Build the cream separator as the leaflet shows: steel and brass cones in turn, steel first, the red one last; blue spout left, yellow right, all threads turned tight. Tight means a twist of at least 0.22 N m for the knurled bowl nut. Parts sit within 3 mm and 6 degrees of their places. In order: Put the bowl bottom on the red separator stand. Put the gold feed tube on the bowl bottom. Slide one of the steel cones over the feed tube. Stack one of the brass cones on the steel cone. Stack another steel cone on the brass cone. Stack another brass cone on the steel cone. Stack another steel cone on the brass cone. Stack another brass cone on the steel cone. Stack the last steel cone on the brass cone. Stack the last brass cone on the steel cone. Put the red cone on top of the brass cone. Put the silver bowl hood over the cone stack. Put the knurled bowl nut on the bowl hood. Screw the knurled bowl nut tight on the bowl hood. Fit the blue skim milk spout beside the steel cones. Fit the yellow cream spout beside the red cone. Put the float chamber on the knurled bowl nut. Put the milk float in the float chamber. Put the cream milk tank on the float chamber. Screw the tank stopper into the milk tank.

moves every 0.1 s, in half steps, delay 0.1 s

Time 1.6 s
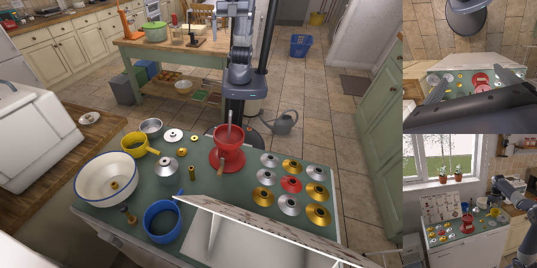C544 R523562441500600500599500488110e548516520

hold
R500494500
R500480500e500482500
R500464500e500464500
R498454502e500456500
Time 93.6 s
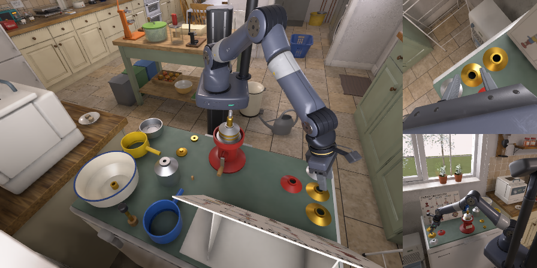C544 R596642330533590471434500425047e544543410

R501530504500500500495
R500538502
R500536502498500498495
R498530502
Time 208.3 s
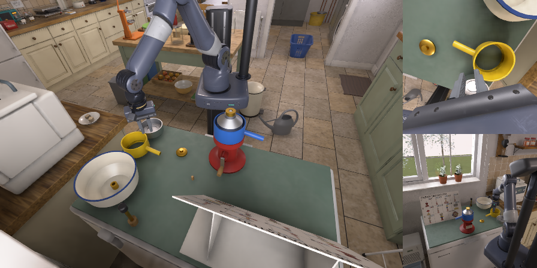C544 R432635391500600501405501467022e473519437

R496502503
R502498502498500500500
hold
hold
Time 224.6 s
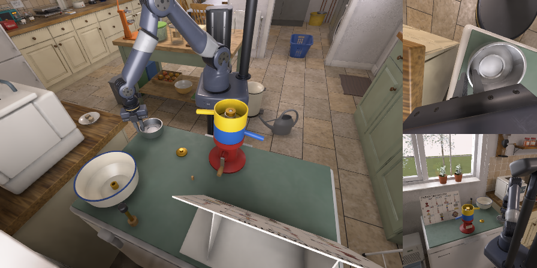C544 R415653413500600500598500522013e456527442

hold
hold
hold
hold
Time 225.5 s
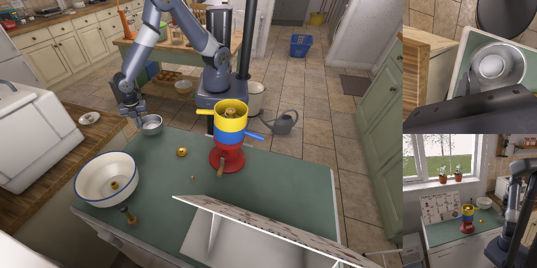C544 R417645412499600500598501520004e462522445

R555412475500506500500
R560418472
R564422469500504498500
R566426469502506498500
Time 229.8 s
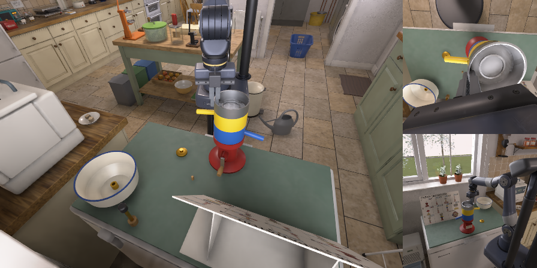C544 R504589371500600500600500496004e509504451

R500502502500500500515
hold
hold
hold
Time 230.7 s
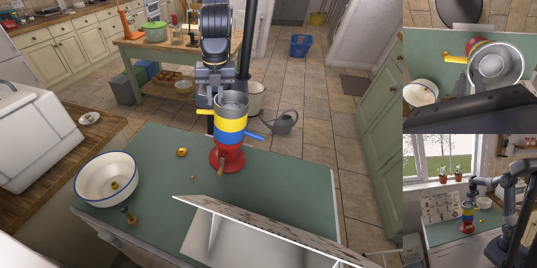C544 R504587371500600500600500496019e509504452

R481468507504500499503
R455480512506500501500
R430494518510502500504
R419512522516500499500
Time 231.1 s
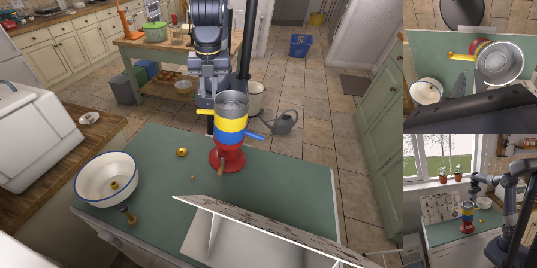C544 R500581373500600503600500496022e507504453

R419532522520500499503
R432558520520500499500
R446580517518500499500
R460592515518500499500
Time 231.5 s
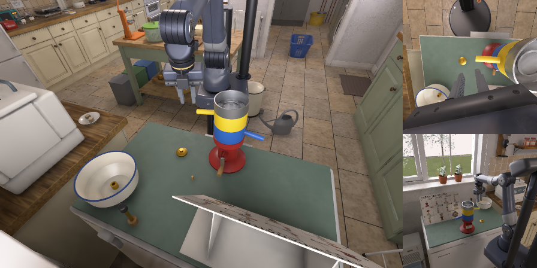C544 R483588377501599516600500496026e502507445

R468596514516500501503
R476598512514500502500
R479598510514500500500
R479600510516500499500
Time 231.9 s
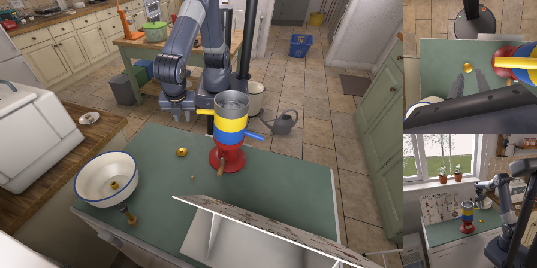C544 R475612379501595530600500495029e496514433

R479598510516500499504
R481592509512500500500
R483586509510500500500
R487564506508500499500
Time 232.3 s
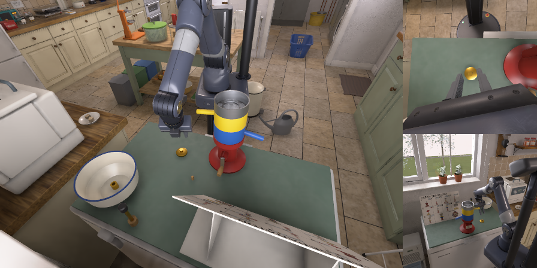C544 R471631380502592540600500495033e490525420

R490542504504500499500
R494520503
hold
hold
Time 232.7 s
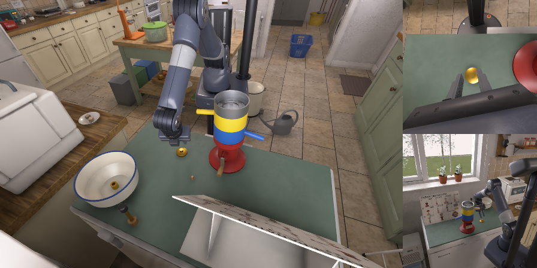C544 R468642381502590544600500495033e487532414

hold
hold
R502498502
hold
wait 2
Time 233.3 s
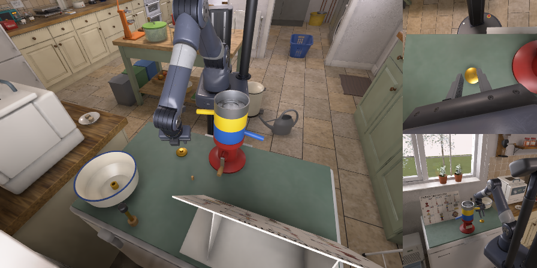C544 R469642381502590544600500495033e487532414

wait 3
R500516500
R500532498500500500494
R500538498
R500538502500500500494
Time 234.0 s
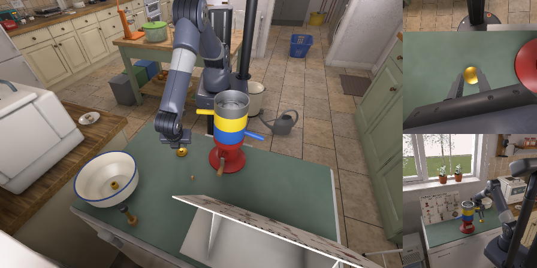C544 R469647380502590544600500495027e487534412

R500532502
R498522502
R498512502
hold
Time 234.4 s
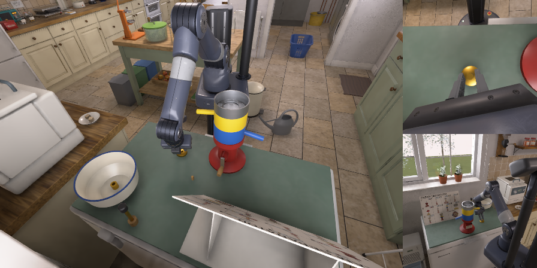C544 R468653381502590544600500495025e486538409

hold
R500498502500500500475
hold
hold
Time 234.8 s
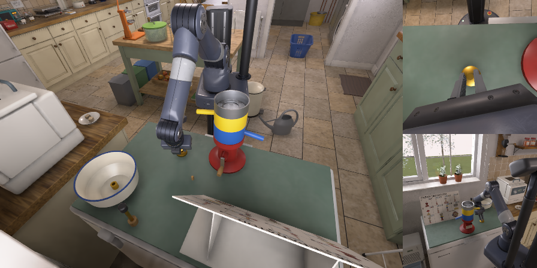C544 R468653381502590544600500495016e485538409

hold
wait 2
R502478502500502500500
R502452502500508500500
R508426501500516500500
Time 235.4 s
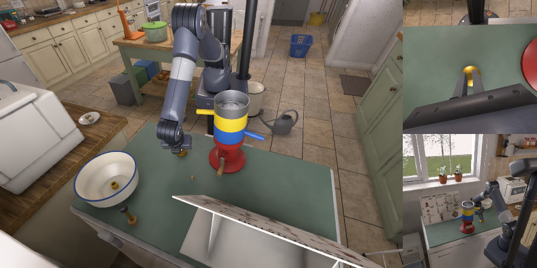C544 R469652380502590544600500495014e486537409

R512410500500520500500
R518398497500522500500
R522394496500524500500
R524394498500522500500
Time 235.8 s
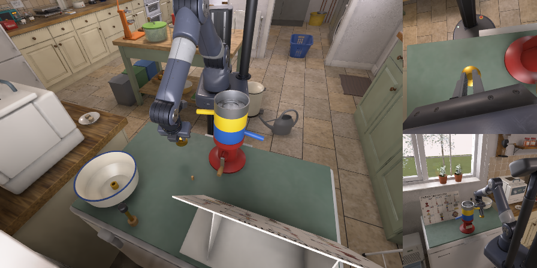C544 R471633380508590543598500481014e488528417

R524396498500520500500
R526398496502522500500
R528394495502526500500
R528398495500526498500
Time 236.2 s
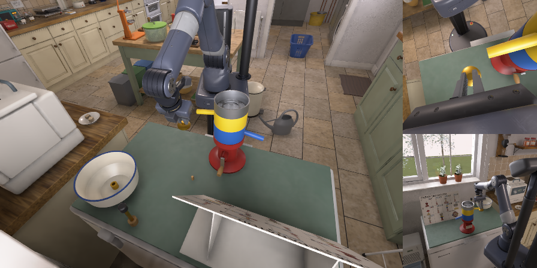C544 R477609379515590541593501464014e492519426

R530396495500526498500
R535398494500528500500
R543402493500530500500
R559414490500532500500
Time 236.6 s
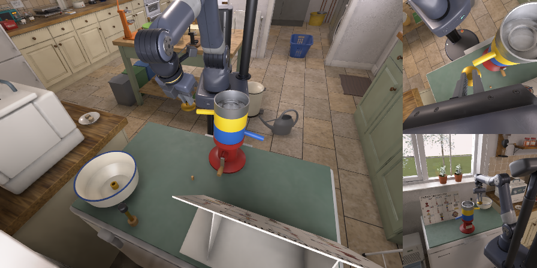C544 R484587378523590537584500446014e495513434

R575426485500532500500
R588452483500532498500
R598478481500530498500
R597502484500526498500
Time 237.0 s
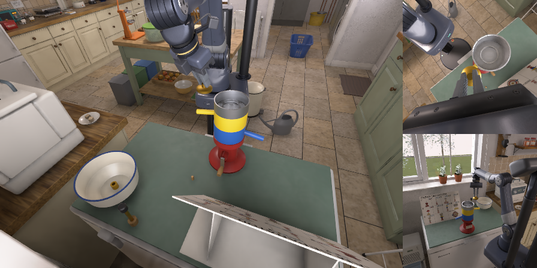C544 R500571375531590530569500427014e501510439

R585518486500522500500
R555528491500516500500
R526532496500512498500
R506520499
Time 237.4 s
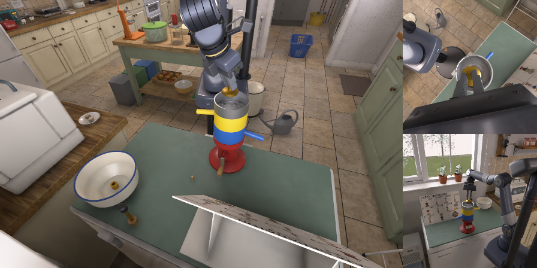C544 R518574372536590525556501417014e506509440

hold
R498500502
hold
hold
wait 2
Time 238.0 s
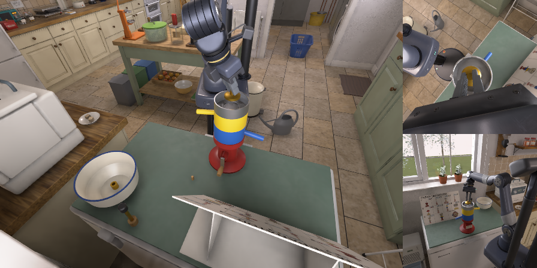C544 R519577372537590524554500416014e506509440

R496500503
hold
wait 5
R500512502
R501526504
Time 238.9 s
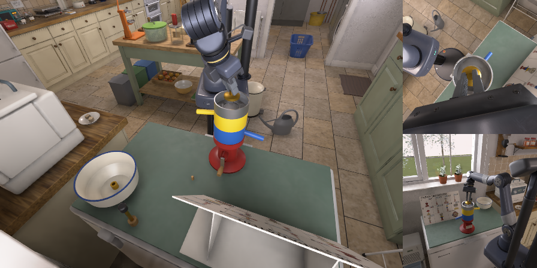C544 R518577372537590524554500416014e506509440

R501534504
R498534502
R498528502
R498518502
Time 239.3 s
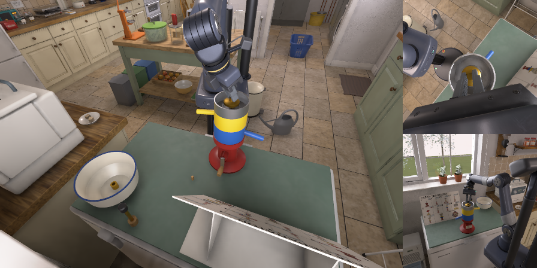C544 R519584372537590524554500416014e505509439

R498508502
hold
R500500502
hold
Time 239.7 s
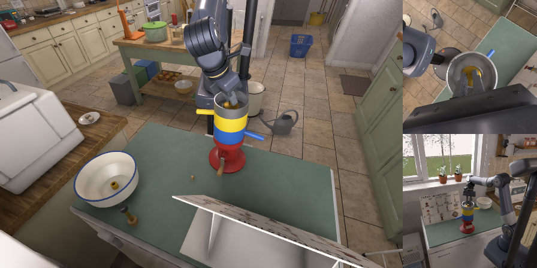C544 R519587372537590524554500416014e505510438

hold
hold
R498498502500500500516
hold
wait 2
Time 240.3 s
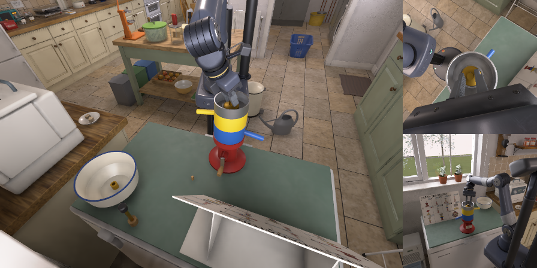C544 R519587372537590524554500416028e505510438

hold
hold
R500480500
R498462500500498502500
R486458498499492504500
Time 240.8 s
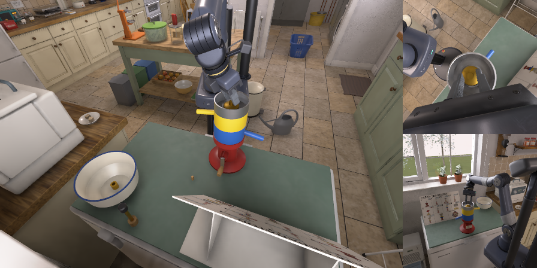C544 R519584372537590524554500416030e505510438

R468464493497484507500
R440474482497480507500
R416486474497478509497
R404496470496474511500
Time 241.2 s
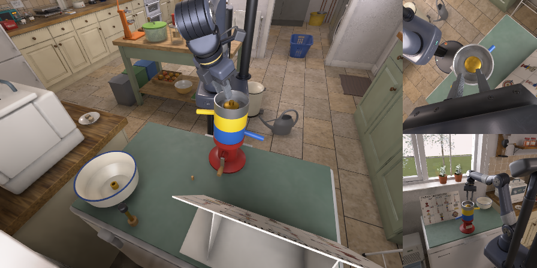C544 R509577369529592526564501423028e504511437

R404506470494472511500
R406520469492468512500
R410532471492468512500
R412542472492468512500
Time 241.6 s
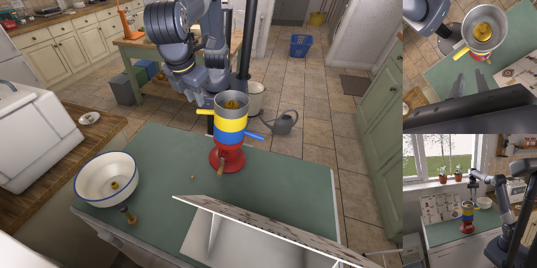C544 R488580361516595526579504439027e498516428

R412552472490468512500
R418560471490468510500
R422566473490470510497
R425570474490470510500
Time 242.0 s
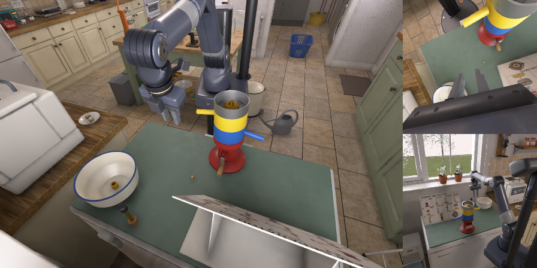C544 R470592354503598522591507459027e493522422

R429572476487470508500
R431572475487470506500
R431574475487470506500
R431574473487472506500
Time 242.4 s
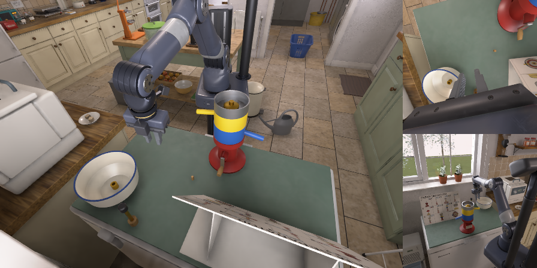C544 R456606348494599514597509478024e487528417

R431570473489474506500
R435568475489476504500
R441564477490480504500
R455548483492486503500
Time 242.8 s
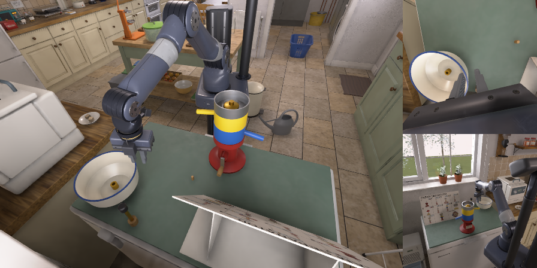C544 R439624341489599503599511499024e480537412

R470530491494490501500
R485512496
hold
hold
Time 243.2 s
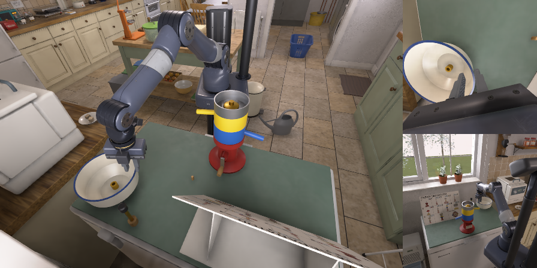C544 R433630339488599500599512504024e475543410

hold
hold
hold
hold
R502498502
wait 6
R500516502500500500496
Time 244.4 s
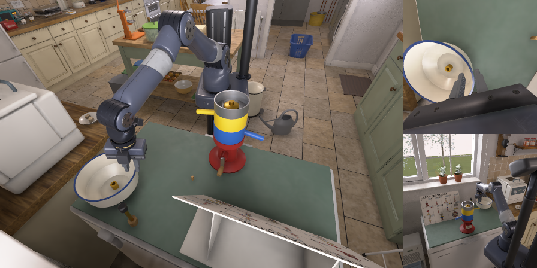C544 R434630339488599500599512504024e475543410

R500532500500500500492
R500538500
R500536500498500500497
R500530502
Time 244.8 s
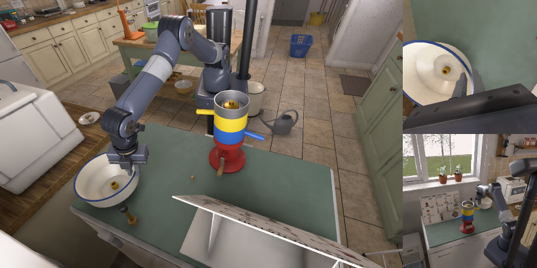C544 R433637338488599500599512504013e475545409

R500522502
R500510502
hold
hold
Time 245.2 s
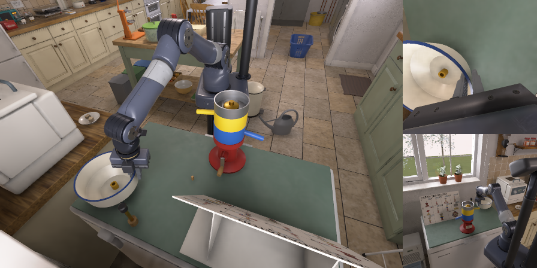C544 R433641338488599499599512504013e474547408

R500498502500500500487
hold
hold
hold
hold
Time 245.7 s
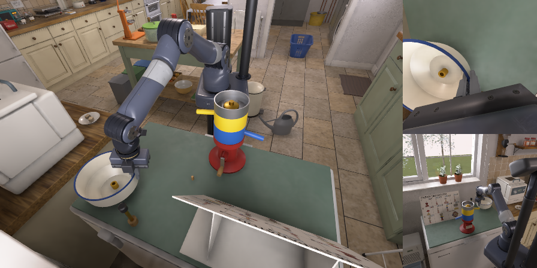C544 R433641338488599499599512504003e474547408

hold
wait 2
R502498502500500500519
hold
R500498502500502500500
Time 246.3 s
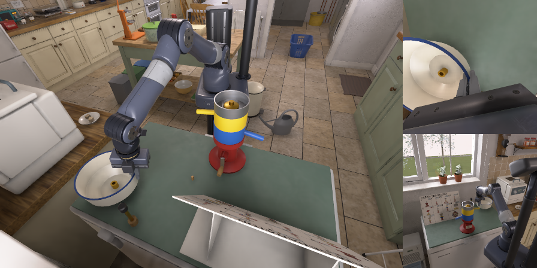C544 R433641338488599499599512505003e474547407

hold
hold
hold
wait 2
R500478502
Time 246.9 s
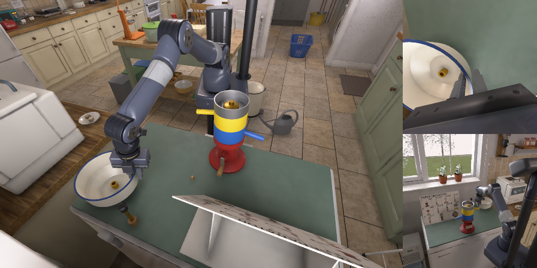C544 R433641338488599500599512504022e474547407

R500458502
R500444502
R500446502
R501468504
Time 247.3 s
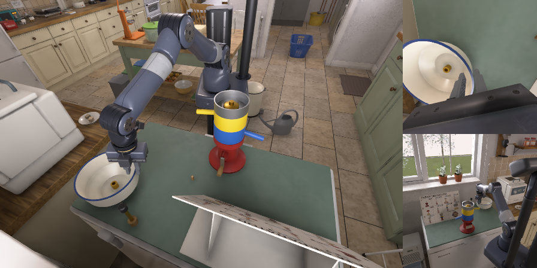C544 R433633338488599499599512504022e475544409

R501492506
R501502506
hold
hold
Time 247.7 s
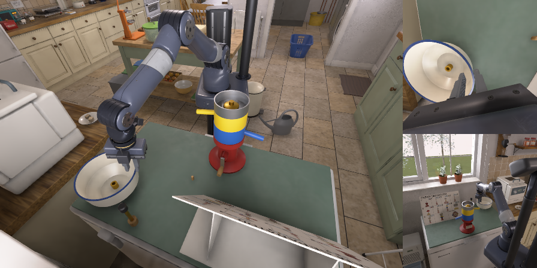C544 R433630339488599500599512504022e475542410

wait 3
R500514502
R498532500500500500494
R498540500
R500536500500500500496
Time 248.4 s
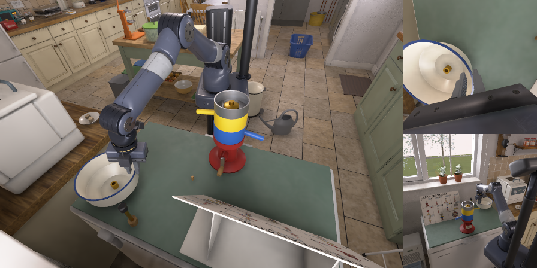C544 R433633339488599500599512504017e475544409

R502530502
R500520502
R500510502
hold
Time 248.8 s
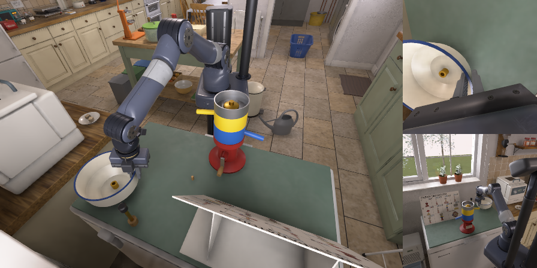C544 R433641339488599500599512504013e474547408

hold
R500498502498500500487
hold
hold
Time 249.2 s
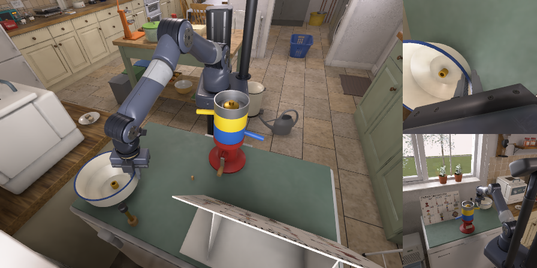C544 R433641338488599499599512504006e474547408

hold
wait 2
R503478504
R507456503
R515430506
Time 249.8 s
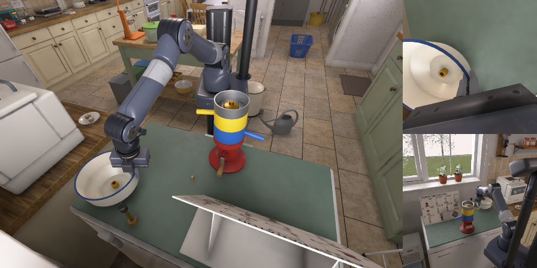C544 R434640339488599499599512504003e474546408

R530414509
R545410513501500504500
R554412517
R562416520
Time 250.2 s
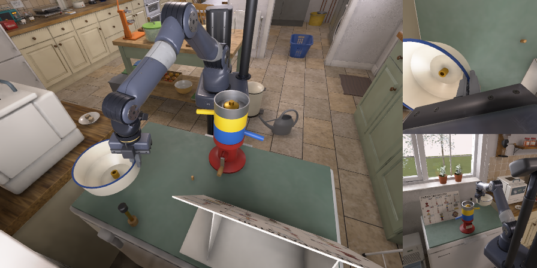C544 R438626340489599499599511504003e479536413

R566420519
R568424521
R568424521
R569424523
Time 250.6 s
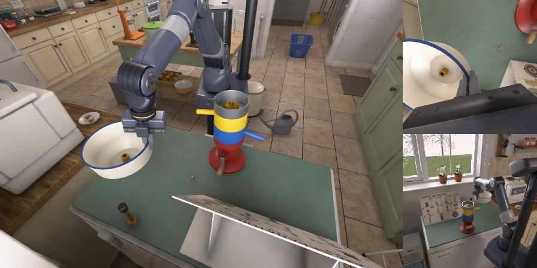C544 R454607345488599500599512504003e488524421

R570424521
R570426521
R568428521
R568426521
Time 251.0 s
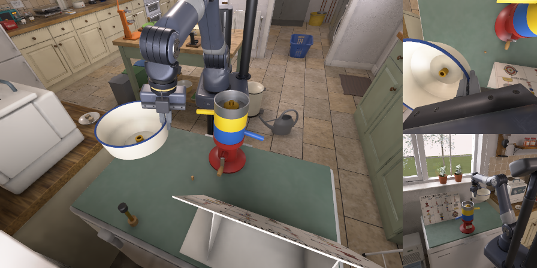C544 R470591350488599500599512504003e497515430

R571426523
R573430522
R575434524
R579440525
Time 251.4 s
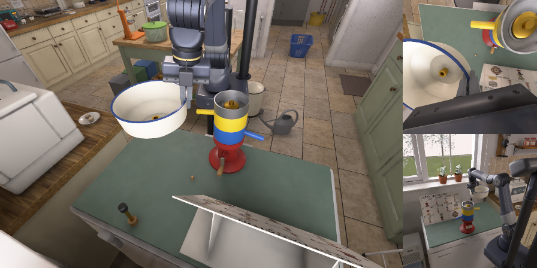C544 R485576355488599500599512504003e504510438

R581448525
R589456525
R592466527
R594478529
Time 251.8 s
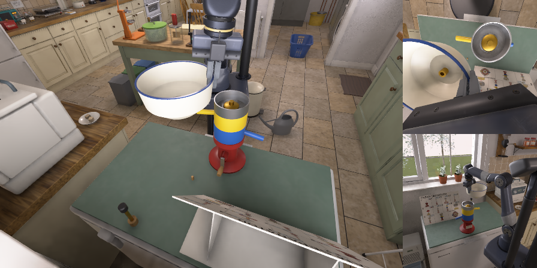C544 R504564360488599500599512504003e510507445

R594488531
R596492530
R594496531
R584500526
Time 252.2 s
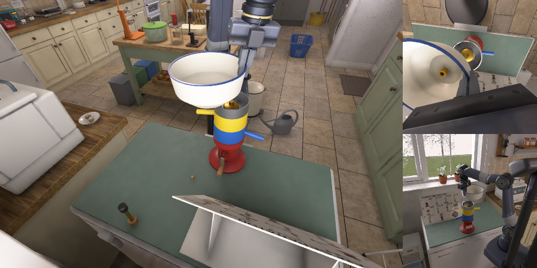C544 R525562367488599500599512504003e516505450

R569502523
R545510515
R519516507
R503512504
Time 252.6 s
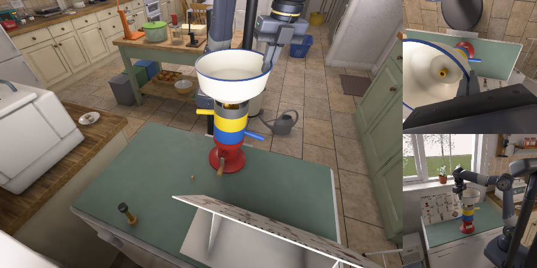C544 R541563372489599500599511504003e519505452

hold
R496496503499500504500
hold
hold
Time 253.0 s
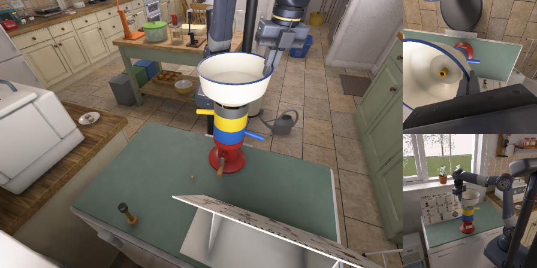C544 R542565372488599499599512504003e520505452

hold
R496496503501500504500
hold
hold
hold
